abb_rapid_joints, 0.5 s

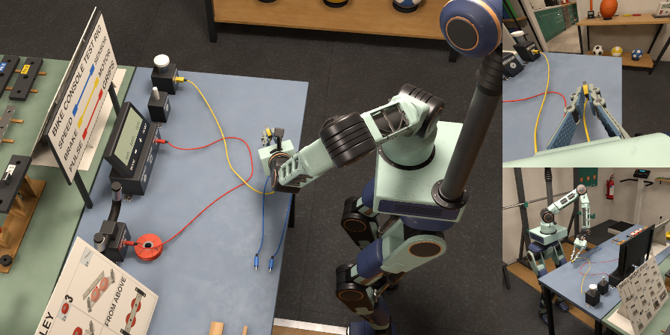R joints -62 54 -35 131 123 -38 -28, 407 -72 71, 29 -84 -46, -91 -39 16, 11. Torso joints 394. Base. Camera 207 1069 1523, 13 -57 -81, -99 -17 -4
MoveAbsJ [-62.3,53.9,-35.3,130.5,122.7,-38.2,-27.7], vmax, fine, tool0;
g_MoveTo 11.0;
Set_torso [394.0];
Set_base [0.0,0.0,0.0];

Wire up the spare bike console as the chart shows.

MoveAbsJ [-62.8,56.6,-32.5,123.1,120.3,-49.3,-44.8], vmax, fine, tool0;
g_MoveTo 0.0;
Set_base [-0.1,0.1,0.0];
